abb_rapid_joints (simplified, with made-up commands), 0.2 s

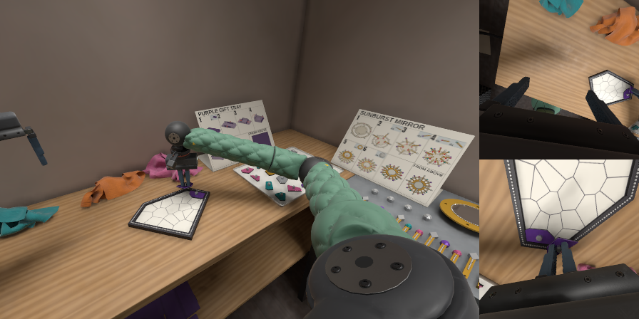R joints 54 60 -47 107 -104 105 -100, 736 -422 65, -1 0 -100, 67 75 0, 11. L joints 105 25 -89 93 -77 96 -112, 788 -9 295, 0 0 -100, 0 -100 0, 110. Torso joints 546. Base. Camera 125 -70 551, 59 -64 -49, -74 -68 1
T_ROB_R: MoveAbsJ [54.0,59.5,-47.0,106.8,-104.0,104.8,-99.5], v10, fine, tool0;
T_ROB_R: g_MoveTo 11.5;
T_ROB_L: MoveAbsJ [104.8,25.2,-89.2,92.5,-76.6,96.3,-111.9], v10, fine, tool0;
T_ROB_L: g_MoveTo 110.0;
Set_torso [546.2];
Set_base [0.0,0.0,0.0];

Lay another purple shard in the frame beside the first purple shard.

T_ROB_R: MoveAbsJ [54.3,58.5,-48.0,106.6,-105.0,104.2,-104.3], v100, fine, tool0;
T_ROB_R: g_MoveTo 0.5;
